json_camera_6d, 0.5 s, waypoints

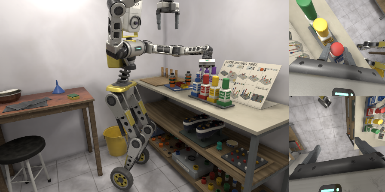R 131 -380 1007, 5 95 30, 85 -20 49, 110. L 446 -148 1319, -13 96 -26, -95 -4 31, 40. Base. Camera 1231, -4 -95 -30
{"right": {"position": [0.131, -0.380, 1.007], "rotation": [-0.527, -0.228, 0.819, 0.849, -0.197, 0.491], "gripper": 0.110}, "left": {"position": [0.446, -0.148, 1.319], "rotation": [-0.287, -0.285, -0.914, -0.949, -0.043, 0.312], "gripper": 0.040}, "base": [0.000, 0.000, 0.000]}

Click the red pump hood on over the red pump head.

{"right": {"position": [0.134, -0.380, 1.006], "rotation": [-0.527, -0.230, 0.818, 0.849, -0.195, 0.492], "gripper": 0.110}, "left": {"position": [0.446, -0.148, 1.319], "rotation": [-0.295, -0.257, -0.920, -0.946, -0.056, 0.319], "gripper": 0.056}, "base": [0.000, 0.000, 0.001]}
